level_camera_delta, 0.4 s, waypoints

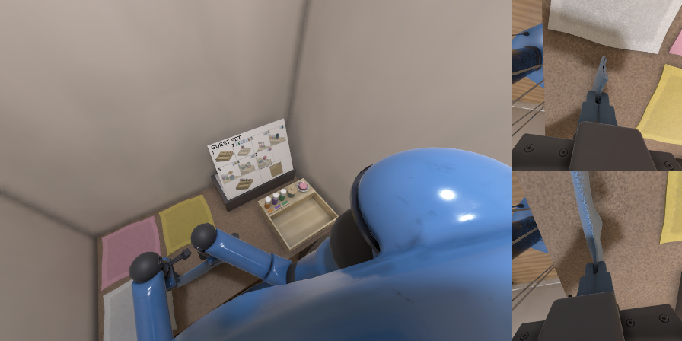R -155 761 182, 0 100 0, -50 0 87, 4. L -298 762 101, 0 100 0, -49 0 87, 6. Base. Camera 911, 0 78 63, 100 0 0

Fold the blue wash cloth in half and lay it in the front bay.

R500500500500500500497 L500500500500500500501 B500500500
